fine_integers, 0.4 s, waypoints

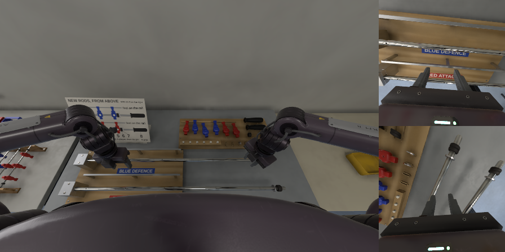R 326 -279 127, -1 0 -100, -87 -50 1, 31. L 298 297 139, -13 0 -99, 0 -100 0, 60. Base. Head 0 56. Camera 126 0 712, 56 0 -83, 0 -100 0
32589,-27872,12749,27168,-15691,-57,3112,29757,29722,13930,31328,52,-2101,5950,0,0,0,-5,9766

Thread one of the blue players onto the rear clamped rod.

41184,-18306,12304,29929,-9551,-62,3112,29757,29763,13929,31313,53,-2108,5950,-5,5,1,6,9754
